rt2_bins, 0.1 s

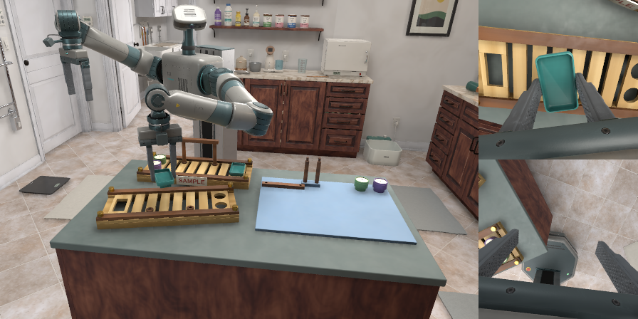R 603 1 318, 0 0 -100, 0 -100 0, 128. L 583 459 126, -1 0 -100, -88 47 1, 55. Base. Camera 1192 1304 636, -70 -59 -40, -66 75 2

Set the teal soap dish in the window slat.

0 128 128 128 128 128 128 0 143 118 122 128 128 120 168 128 128 128
